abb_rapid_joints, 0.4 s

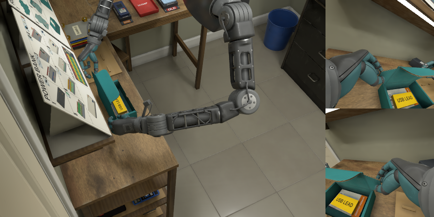R joints 56 38 -75 99 41 -38 82, 582 -1 917, -1 64 -76, 100 2 0, 15, tips 15 33 124, 24 63 125, 6 63 125, -10 40 65. L joints 11 48 -14 93 94 -44 14, 574 274 919, 4 -81 -58, -100 -4 -1, 14, tips 15 -32 124, 21 -61 125, 4 -62 125, -13 -60 122. Torso joints 359. Base. Camera 773 1122 2110, -26 -54 -80, -90 43 0
T_ROB_R: MoveAbsJ [55.9,37.8,-74.7,99.2,41.1,-38.3,82.1], vmax, fine, tool0;
T_ROB_R: g_MoveTo 15.1;
T_ROB_R: Set_thumb [15.1,32.5,123.6];
T_ROB_R: Set_index [23.5,62.7,125.1];
T_ROB_R: Set_middle [5.9,62.6,124.8];
T_ROB_R: Set_ring [-9.9,40.1,65.5];
T_ROB_L: MoveAbsJ [11.3,48.1,-13.7,93.3,93.8,-44.0,14.1], vmax, fine, tool0;
T_ROB_L: g_MoveTo 14.1;
T_ROB_L: Set_thumb [15.3,-32.5,123.7];
T_ROB_L: Set_index [21.2,-61.3,125.1];
T_ROB_L: Set_middle [4.2,-61.8,125.3];
T_ROB_L: Set_ring [-12.9,-60.1,122.1];
Set_torso [358.6];
Set_base [0.0,0.0,0.0];

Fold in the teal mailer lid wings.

T_ROB_R: MoveAbsJ [56.8,37.2,-76.0,99.0,40.3,-38.3,83.7], vmax, fine, tool0;
T_ROB_R: g_MoveTo 3.7;
T_ROB_R: Set_thumb [15.0,37.6,125.2];
T_ROB_R: Set_index [23.4,54.8,125.8];
T_ROB_R: Set_middle [5.9,55.1,125.5];
T_ROB_R: Set_ring [-9.9,40.1,66.0];
T_ROB_L: MoveAbsJ [11.0,48.2,-14.1,94.3,92.6,-43.1,15.8], vmax, fine, tool0;
T_ROB_L: g_MoveTo 4.1;
T_ROB_L: Set_thumb [15.3,-36.9,124.3];
T_ROB_L: Set_index [21.2,-55.6,125.1];
T_ROB_L: Set_middle [4.2,-54.5,125.1];
T_ROB_L: Set_ring [-12.9,-51.3,121.8];
Set_base [0.1,-0.2,0.0];
